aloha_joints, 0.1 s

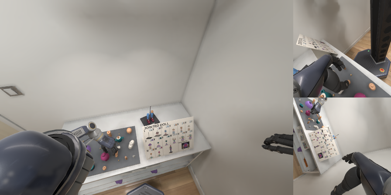R joints 91 65 -45 113 98 -100 -49, 359 -363 555, 30 -17 -94, 51 86 0, 96, tips 15 -12 123, 21 106 124, 4 106 125, -13 107 122, -28 104 102. L joints 97 61 -123 73 108 -67 -102, 246 361 152, -20 -6 -98, -23 97 -1, 39, tips 15 -20 125, 24 -74 126, 6 -74 125, -10 -40 66, -22 -39 60. Torso joints 782. Base. Camera 109 30 910, 69 27 -68, 36 -93 0
[1.694, 1.058, -2.150, 1.266, 1.892, -1.178, -1.787, 0.41, 0.015, -0.020, 0.125, 0.024, -0.074, 0.126, 0.006, -0.074, 0.125, -0.010, -0.040, 0.066, -0.022, -0.039, 0.060, 1.587, 1.142, -0.785, 1.981, 1.702, -1.754, -0.861, 1.00, 0.015, -0.012, 0.123, 0.021, 0.106, 0.124, 0.004, 0.106, 0.125, -0.013, 0.107, 0.122, -0.028, 0.104, 0.102, 0.782, 0.000, 0.000, 0.000]

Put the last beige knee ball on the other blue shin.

[1.628, 1.011, -2.183, 1.105, 1.859, -1.265, -1.928, 0.41, 0.015, -0.020, 0.125, 0.024, -0.074, 0.126, 0.006, -0.074, 0.125, -0.010, -0.040, 0.066, -0.021, -0.039, 0.060, 1.588, 1.141, -0.785, 1.982, 1.703, -1.754, -0.860, 1.00, 0.015, -0.012, 0.123, 0.021, 0.106, 0.124, 0.004, 0.106, 0.125, -0.013, 0.107, 0.122, -0.028, 0.104, 0.102, 0.782, 0.000, 0.000, 0.000]
